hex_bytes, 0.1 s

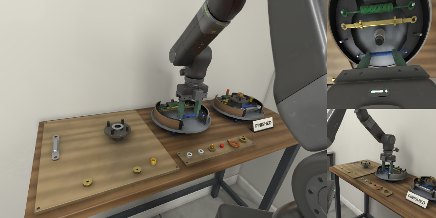R 127 328 653, 0 100 0, 89 0 45, 63. Base. Camera 386, 4 43 90, 100 -9 0

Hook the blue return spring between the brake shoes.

8008008008008008004AF800800800
